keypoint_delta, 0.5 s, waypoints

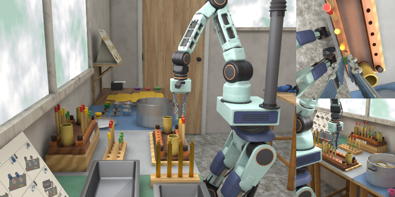R 155 393 1416, 0 100 0, -100 0 -2, 10. Base. Camera 541, 0 21 98, 100 0 0

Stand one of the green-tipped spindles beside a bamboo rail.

R498515500490500500511500500 B500500500
